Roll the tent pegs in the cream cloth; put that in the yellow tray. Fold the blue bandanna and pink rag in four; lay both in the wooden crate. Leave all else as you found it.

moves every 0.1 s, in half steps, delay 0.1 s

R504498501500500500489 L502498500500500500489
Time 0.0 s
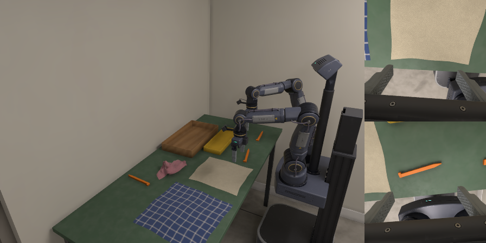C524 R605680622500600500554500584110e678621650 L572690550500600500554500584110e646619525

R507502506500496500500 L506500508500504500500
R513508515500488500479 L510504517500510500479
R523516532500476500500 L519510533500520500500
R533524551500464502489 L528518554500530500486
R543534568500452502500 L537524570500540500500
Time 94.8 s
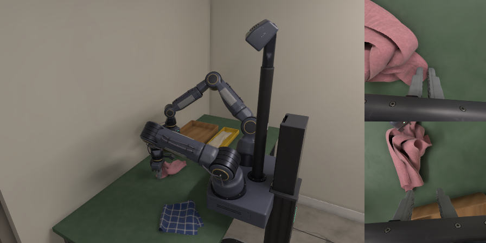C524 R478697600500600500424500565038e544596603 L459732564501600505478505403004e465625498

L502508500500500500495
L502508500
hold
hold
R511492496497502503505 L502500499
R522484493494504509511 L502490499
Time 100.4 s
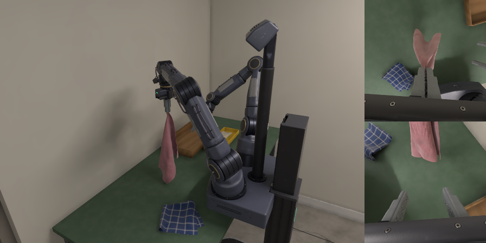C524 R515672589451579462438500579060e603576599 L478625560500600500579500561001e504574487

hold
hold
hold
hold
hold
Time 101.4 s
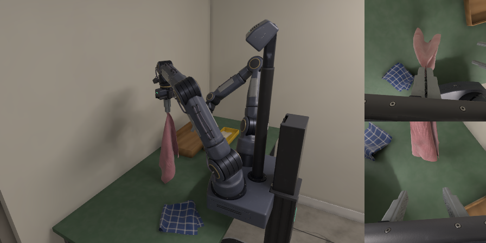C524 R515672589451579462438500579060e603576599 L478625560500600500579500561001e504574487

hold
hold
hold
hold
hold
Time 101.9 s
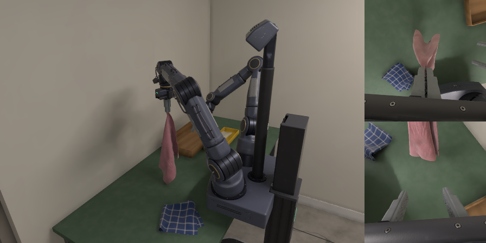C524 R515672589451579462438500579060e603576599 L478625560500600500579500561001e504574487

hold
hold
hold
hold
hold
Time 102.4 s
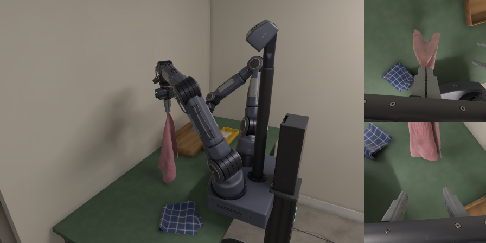C524 R515672589451579462438500579060e603576599 L478625560500600500579500561001e504574487

hold
R497502495500502500496 L501500496500490500500
R491506494500502500491 L501500496500478500500
R482510490500504500500 L500498498500462500500
R474514488500506500487 L500498498500446500500
R469518484500506500500 L502498499500432500500
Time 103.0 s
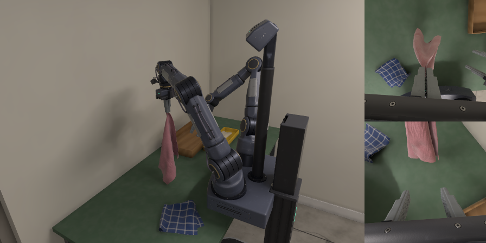C524 R512674588451579463440500580047e601577601 L478625560500600500564500577001e505574487

R463520481502506500496 L503498497500420500500
R461522481502506500500 L501498496500416500500
R461522481500508500495 L501498496500416500500
R461522481500508500500 L500498498502416500500e506498501
R461520481500508500500 L502498499502416500500
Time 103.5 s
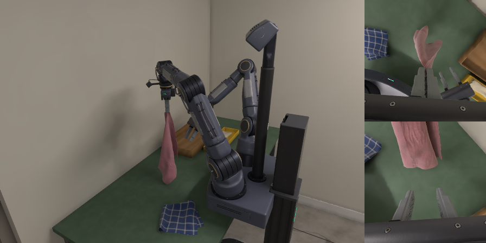C524 R502681583449579467446500584038e591581608 L478625560500600500494500600001e508573488

R461520481500508500500 L501498496500420500500
R461520481502506500500 L503498497500424500500
R461516481501504502500 L502498499500436500500
R462512479500504502497 L500498498500454500500
R460508478500504500497 L502498499500472500500
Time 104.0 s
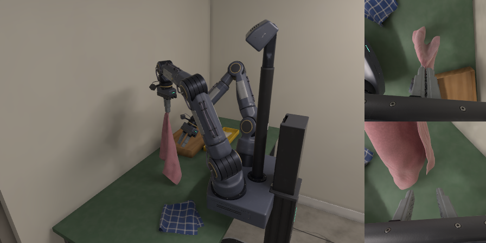C524 R491686578446579470450500587038e577584609 L478625560500600500433500574001e511572489

R460504476 L501498496500486500500
R464502477
R470502480500500500497
R479500485
R488500491 L502500499
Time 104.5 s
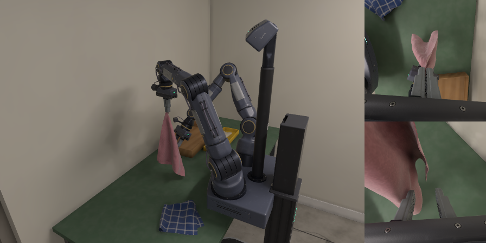C524 R481688573447579470451500587035e566585606 L478624560500600500426500567001e511572490

hold
hold
R500498498
hold
hold
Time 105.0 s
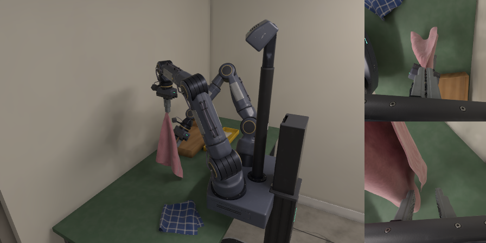C524 R479688572446579470451500587035e564585605 L478625560500600500426500567001e511572490

hold
hold
hold
hold
hold
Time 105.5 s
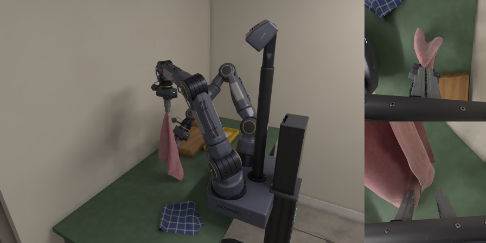C524 R479688572446579470451500587035e564585605 L478625560500600500426500567001e511572490

hold
hold
hold
hold
hold
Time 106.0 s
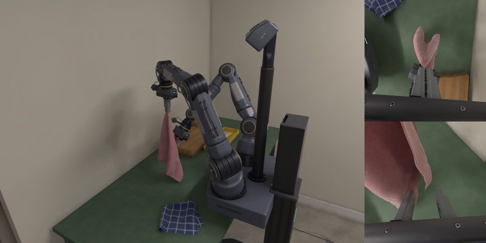C524 R479688572446579470451500587035e564585605 L478625560500600500426500567001e511572490

hold
hold
hold
hold
hold
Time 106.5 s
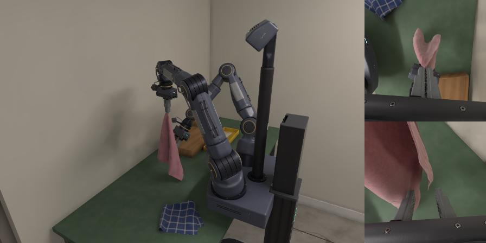C524 R479688572446579470451500587035e564585605 L478625560500600500426500567001e511572490

hold
hold
hold
hold
hold
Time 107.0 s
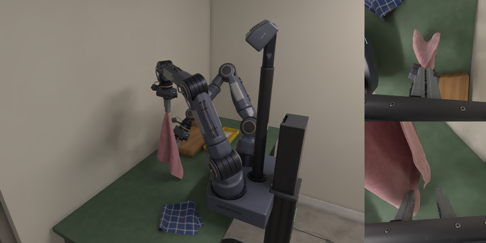C524 R479688572446579470451500587035e564585605 L478625560500600500426500567001e511572490

R504504501500500500497
R507512504
R509522506
R506528508
R498528501
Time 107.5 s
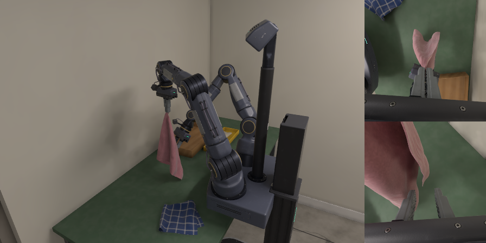C524 R480691573446579470451500587032e563587607 L478625560500600500426500567001e511572490

R487526493
R479524487
R475522484
R475518484
R479518485
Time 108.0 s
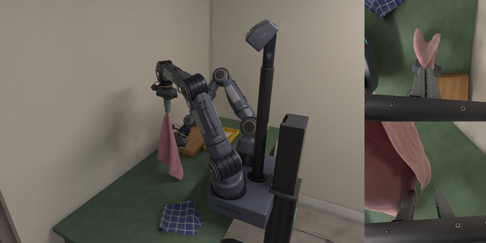C524 R476699571447579470451500587032e556592608 L478625560500600500426500567001e511572490

R482512490
R489506493
R497502495
R500500498500500500482
R500500498
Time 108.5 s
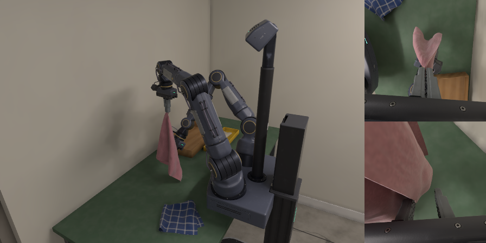C524 R472701569447579470451500587032e550595607 L478625560500600500426500567001e511572489

R500500498500500502468
hold
hold
R502496499
hold
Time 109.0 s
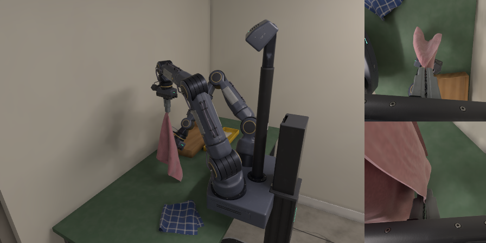C524 R472701569446579470451500587002e550595607 L478625560500600500426500567001e511572489

hold
hold
hold
hold
hold
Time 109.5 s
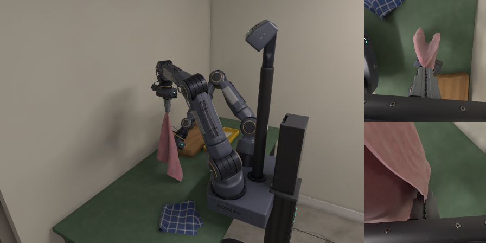C524 R472701569446579470451500587002e550595607 L478625560500600500426500567001e511572489

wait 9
R508492500503500497500 L498498493
R517484498503502495500 L491498487
R528470496502504490500 L480498479
R542458498503504486500 L472498473
R550448496506504483500 L465498467
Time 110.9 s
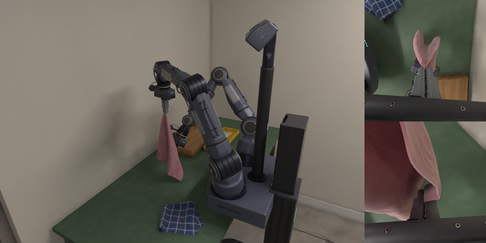C524 R477696569450582472453501588002e553590603 L474624557500600500426500567001e511572488

R559440495507506481500 L460500462
R561436496507506479500 L456500461
R561440496507506479500 L458500461
R558440497509508478500 L458506461500506500500
R554440497509508478500 L458516459500516500500
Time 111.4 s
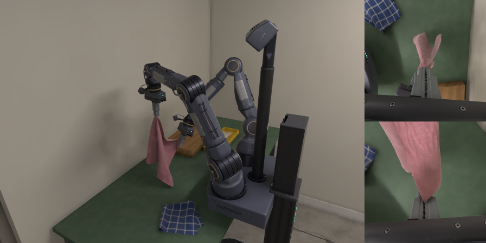C524 R492681569464591480458503591002e568573587 L463625547500600500426500568001e508572484

R547440495510508476500 L459532457500530502500
R541442493510508474500 L461550458500546502500
R535444492513510472500 L463566456500562500500
R530446493513510472500 L466578455500572500500
R524452493512510476500 L469572458500568500500
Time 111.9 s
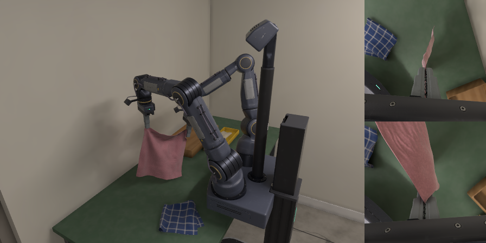C524 R504665567485599492467502594002e580568578 L451638536500600500460500592001e503573478

R522458493511508480500 L473562465500560500500
R515470495508506485500 L483544475500542500500
R511482496504504491500 L491526486502526500500
R507492498503502495500 L496510493500514502500
L499502496500504502500
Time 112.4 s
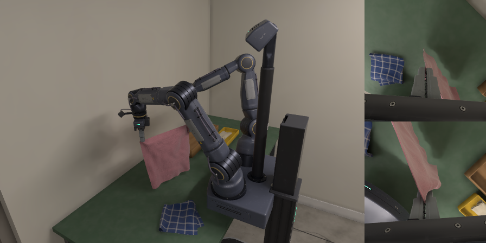C524 R507656566500600500472500596002e580567575 L446651529501600500501500600001e499575474

hold
hold
hold
hold
hold
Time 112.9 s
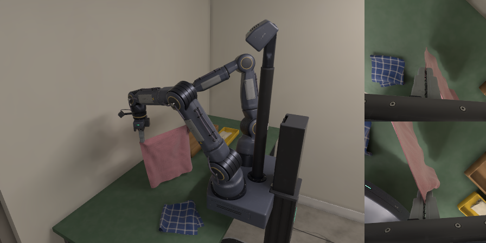C524 R507656566500600501472499596002e579567575 L446651529500600500502500600001e499575473

hold
hold
hold
hold
hold
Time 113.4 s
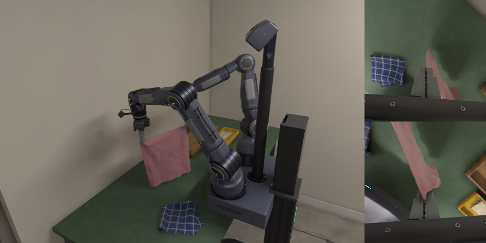C524 R507656566500600501472499596002e579567575 L446651529500600500501500600001e499575473

hold
hold
hold
hold
hold
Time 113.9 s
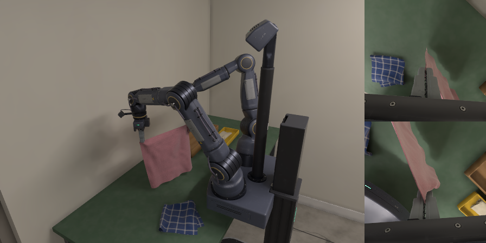C524 R507656566500600501472499596002e579567575 L446651529500600500501500600001e499575473

hold
R501506504 L500504502
R498516508 L497514505
R494530515 L493528513
R488542524 L487540521501500502500
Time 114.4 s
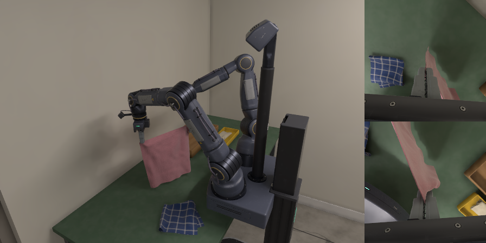C524 R507660567500600501472499596002e577567575 L445655531500600500501500600001e497576475

R481552539505500503500 L480550534505500503500
R474560549509500506500 L472558547507500506500
R468562558512500509500e451512497 L466560558510498509500
R463562567516500512500e448514494 L462560565516498510500
R463560567516500512500 L462558565518500510500
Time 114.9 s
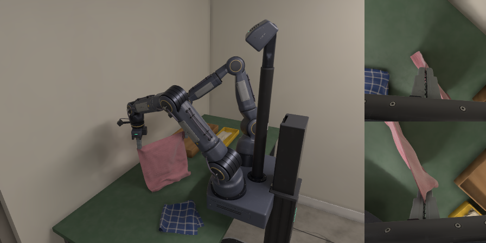C524 R499674579496600508473491596002e567570575 L438669542496600507502493600001e491582483

R464558565516500510500 L460556563516500512500
R466558564516500510500 L463556561516498512500
R467558560516500512500 L465556560516498510500
R469558560518500512500 L466556558516500510500
R470556559516498510500 L466554556516500510500
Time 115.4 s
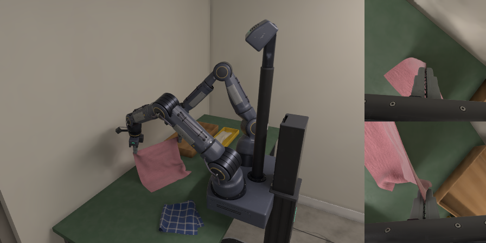C524 R489690596487597522474475593002e552576574 L428685559488597521503479598001e482592492

R471552553514498510500 L469550550516498510500
R477542546512500509500 L473542543512498509500
R484530533509500506500 L482530531509500506500
R491518520505500503500 L490516518507500506500
R498510510503500503500 L494506509
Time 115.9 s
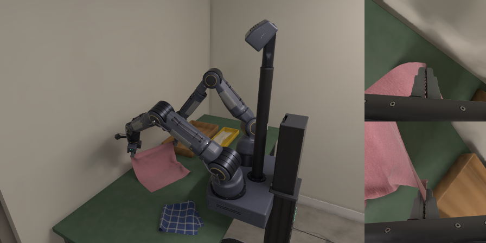C524 R482701608481593532475464590002e539584572 L421697571481593532505469595001e476603499

hold
hold
hold
hold
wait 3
R507500496 L507502489
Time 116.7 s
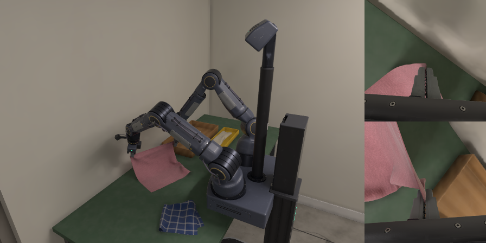C524 R482702608480592533476463590002e538585572 L420697571480592533505468595001e476604500

R513504489501498502500 L515508479502498500500
R520508476505496503500 L525514465503496503500
R527512463505496503500 L534522451505494505500
R533514456507494504500 L545528439507494506500
R538520454507492506500 L551532432507492504500
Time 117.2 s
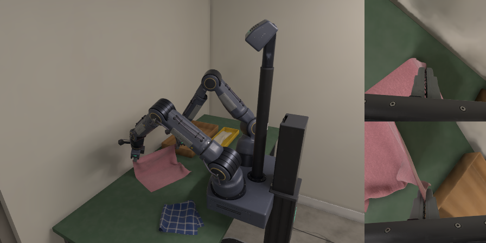C524 R486705602478591535474460588002e537585564 L426702563477591535503465594001e477599496

R538524452507494506500 L549538432505492503500
R538530454505496503500 L546542437505494503500
R533538458 L539546448
R532546462502498500500 L533552455501498502500
R529550466 L528554459
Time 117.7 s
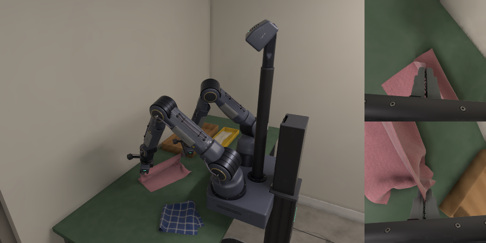C524 R495713590473589538472455585002e532591539 L438713547473589538499460592001e479594491

R526554467 L527554463
R526550469 L524548467
R523544473 L523542471
R518532477 L518530477
R517524481 L512522482
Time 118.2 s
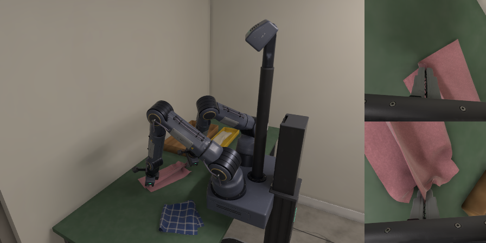C524 R501726582473588539471454584002e527606522 L445726538473588538499460592001e476600493

R513516487 L509514488
R510510492 L506508493
L503504497
hold
hold
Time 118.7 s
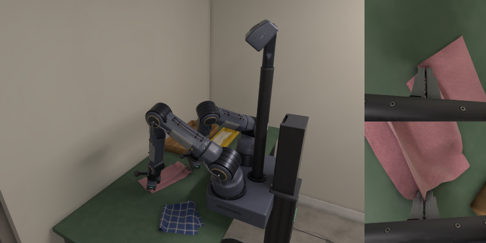C524 R503729579473588539471454584002e527611517 L446730536473588538499460592001e474603493

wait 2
R504500499500500502517 L500496498500500500518
R505500497 L501496496
R507500498 L501498496
L502498499e504500509
R504500499 L502498499e504500509
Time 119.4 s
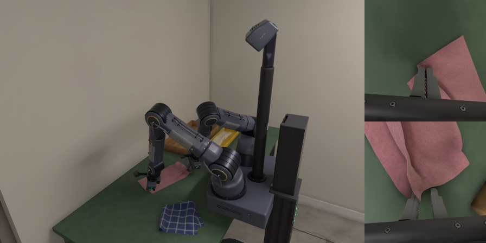C524 R504729579472588539472454584019e527611516 L446729535473588538499460592007e474602492

R505500497 L505498497e500500502
R507500496 L506498493e497500495
R510498494 L504498491
R516490492 L506490485
R519480488 L507480479
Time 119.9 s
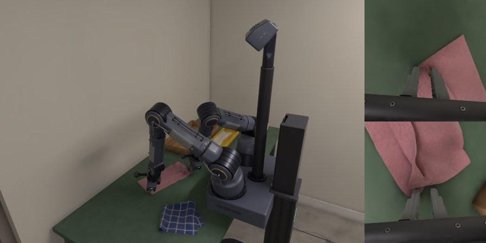C524 R506729578472588538472454584019e528611515 L447729533473588538499460592019e474602493

R517466490500498498500 L509466481
R510454494499494494500 L511454486498504501500
R488454505496484489500 L519450498492510500500
R469458517496472483500 L527454507485516501500
R448470529494460474500 L535468517482522500500
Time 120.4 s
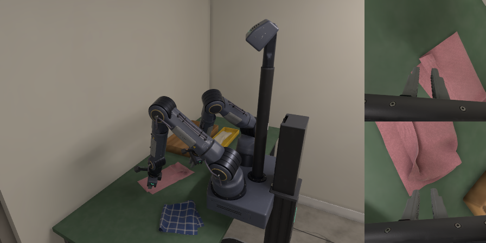C524 R506719577475590535461458582019e534598521 L450719530475590536504464593019e479593487

R432480537493450470500e500448722 L544480523478526499500
R421482545490444471500e508482724 L545484525476530498500
R422484543489440471506e510516700 L549486526474534496505
R423486539486436472500e507542668 L549488526477534494500
R429492530485436476514e499558623 L545492527479534495513
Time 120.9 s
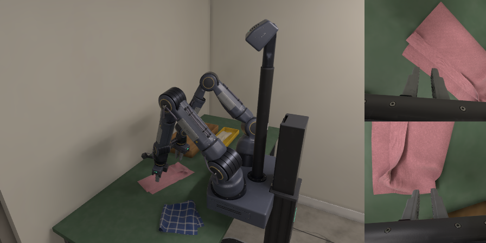C524 R486714587488598518417480553019e534589574 L462714536485597521530484594019e489586494

R433494513484434480500 L540494530482536496500
R439496496486430482513 L535496535486538499508
R445500479489426487500 L532500537488538499500
R452504468490428491504 L528502539492538500503
R455506463489428493500 L526504539492540500500
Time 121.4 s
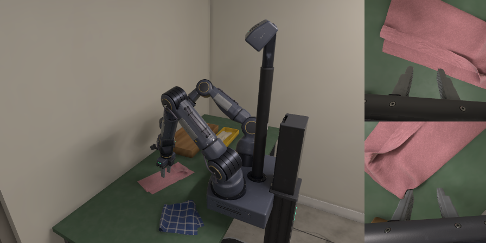C524 R468713587500600501400500492044e531605596 L471713545492599511561496579044e491588500

R457508463489432495500 L524508537492538500500
R466518471490446498500 L520518529496528499500
R476530478492460500500 L515528522498520500500
R487538487496474501500 L510538511498514500500
R495538495 L505538505
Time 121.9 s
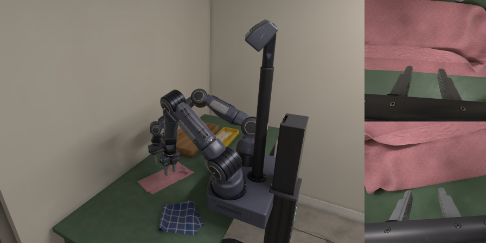C524 R459718580505600493417500444044e523619596 L476718554495600507580500560044e489593507

R499530496500498500500 L502530500
R500520498 L502518500
L502508499
L500502498
R502498499
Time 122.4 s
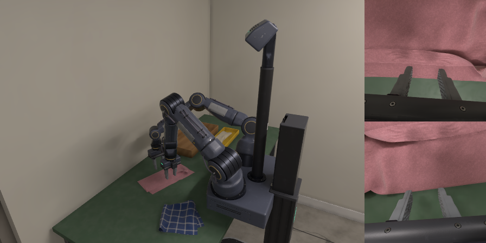C524 R458724579505600493419500442044e521624596 L477724554495600507581500559044e488598511

hold
hold
hold
L502498500
hold
L504498501
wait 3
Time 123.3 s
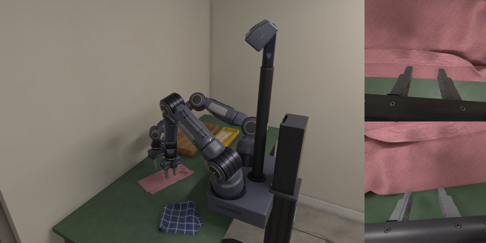C524 R458724579505600493419500442044e521624596 L477724554495600507581500559044e488598511

R499500496500498500517 L495500497500500502517
R494500490500498500534 L488500497501500502534
R488500483500500500500 L481500495503500503500
R481502477498502500540 L469502493505498503540
R476504472498500500540 L461502491507498506540
R473504467498500500540 L457502490509498506540
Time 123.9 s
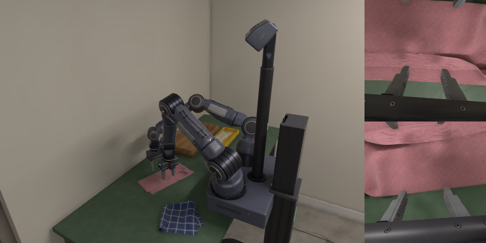C524 R455725576506600492419500442069e519627593 L472725554493599509581500559062e486598510

R473502465 L455502489509496506534
R473504467498500500500 L455504489507496506500
R474508471 L461508491505498505500
R479512476 L467512492505498503500
R488516483500500500500 L479514495505498503500
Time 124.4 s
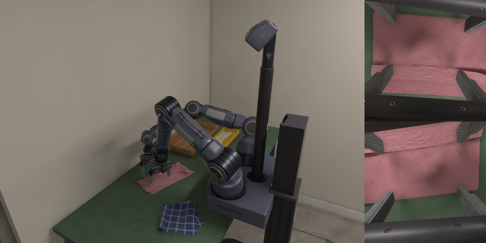C524 R447727568507599491419500442109e513634585 L460726551488598515579500561110e482600506

R494520490 L491516496
R499518498 L498516500
R502514500 L500512500
R502508500500500500500 L502508500
R502504500
